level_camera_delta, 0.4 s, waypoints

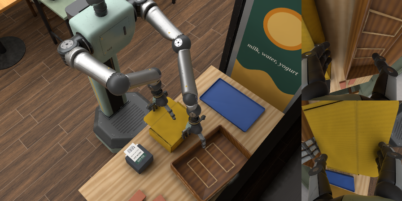R 3 1516 836, 22 95 -22, -68 31 66, 126, tips 0 -75 145, 23 73 146, 0 73 147, -23 73 146. L 170 1548 665, 7 95 -31, 69 -28 -67, 109, tips 0 64 145, 23 -62 147, 0 -63 147, -23 -63 147. Base. Camera 1646, -4 85 52, 100 5 0

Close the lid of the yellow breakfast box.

R496514501498500499500t500500500i500500500m500500500r500500500 L500501500499500500501t500501500i500497500m500500500r500500500
